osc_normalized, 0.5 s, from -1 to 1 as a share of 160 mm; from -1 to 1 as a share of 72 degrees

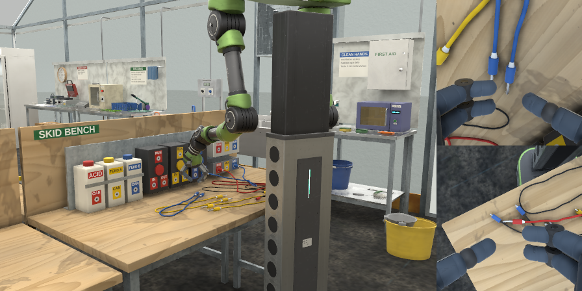R 263 -329 204, -26 0 -97, 0 100 0, 27, tips 0 -23 130, 12 22 130, -12 22 130. L 347 233 70, 6 -15 -99, 68 73 -7, 27, tips 0 22 130, 12 -21 131, -12 -21 131. Base. Camera -1368 1049 546, 87 -47 -16, -48 -88 0

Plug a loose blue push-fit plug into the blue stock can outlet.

[-0.004, -0.003, -0.002, 0.000, 0.000, 0.000, 0.57, 0.000, 0.000, 0.000, 0.000, 0.000, 0.000, 0.000, 0.000, 0.000, -0.003, 0.003, -0.282, 0.003, 0.007, -0.030, 0.57, 0.000, 0.000, 0.000, 0.000, 0.000, 0.000, 0.000, 0.000, 0.000, 0.000, 0.000, 0.000]
